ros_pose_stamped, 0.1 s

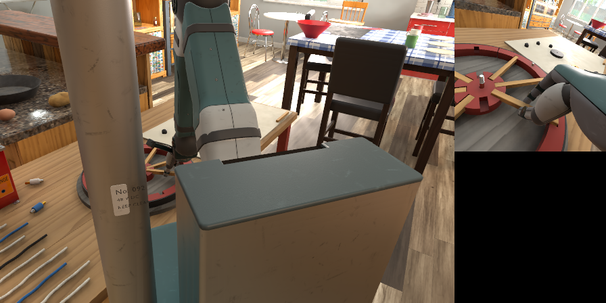R 551 9 45, 23 33 -92, 87 -49 5, 2, tips 16 34 124, 16 56 126, 7 45 63. Base. Camera -325 177 617, 80 -34 -49, -36 -93 5
pose: {position: {x: 0.5512, y: 0.0087, z: 0.0452}, orientation: {x: -0.842, y: -0.499, z: -0.188, w: 0.082}}
gripper: {position: 0.0016}
thumb: {thumb_x: 0.0159, thumb_y: 0.0339, thumb_z: 0.1241}
index: {index_x: 0.0161, index_y: 0.0563, index_z: 0.1259}
middle: {middle_x: 0.0068, middle_y: 0.0448, middle_z: 0.0635}
base: {forward: 0.0000, left: 0.0000, turn_left: 0.000}

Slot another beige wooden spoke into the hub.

pose: {position: {x: 0.5513, y: 0.0088, z: 0.0401}, orientation: {x: -0.841, y: -0.499, z: -0.192, w: 0.081}}
gripper: {position: 0.0000}
thumb: {thumb_x: 0.0168, thumb_y: 0.0407, thumb_z: 0.1221}
index: {index_x: 0.0172, index_y: 0.0490, index_z: 0.1237}
middle: {middle_x: 0.0068, middle_y: 0.0448, middle_z: 0.0636}
base: {forward: -0.0003, left: 0.0000, turn_left: 0.000}
